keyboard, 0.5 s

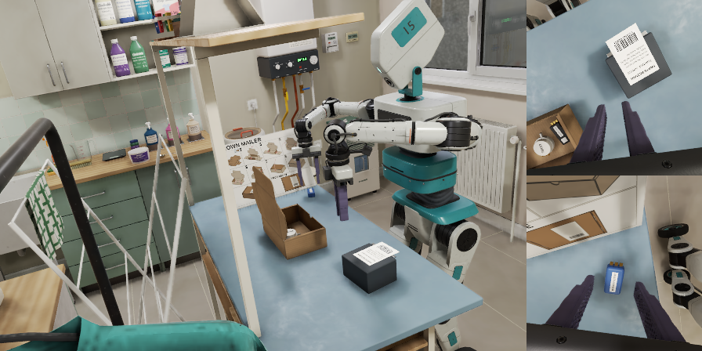R 109 711 1703, -1 99 -17, 100 0 -5, 64. L 157 577 1097, -1 100 -1, 8 -1 -100, 26. Base. Camera 773, -5 36 93, 99 15 0

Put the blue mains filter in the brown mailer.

R> a1 f38 s6 x40
